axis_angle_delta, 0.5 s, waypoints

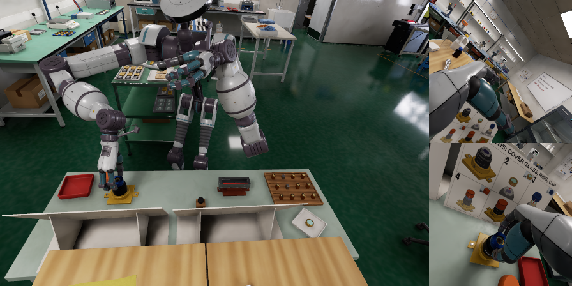R 728 -88 104, -1 2 -100, 99 15 -1, 50, tips 21 23 154, 30 93 155, 6 93 154. L 659 141 578, 58 -80 -16, -81 -58 -6, 119, tips 21 13 152, 30 -130 154, 6 -130 154. Camera 1249 416 826, -77 -15 -62, -24 97 7

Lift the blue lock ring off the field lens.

right position: -0.1 -0.1 -0.1; rotation: -0.02 0.01 -1.00 58.2; gripper: 4.2; thumb: 0.0 0.1 0.0; index: 0.0 -0.6 0.0; middle: 0.0 -0.5 0.0
left position: 0.0 0.1 0.0
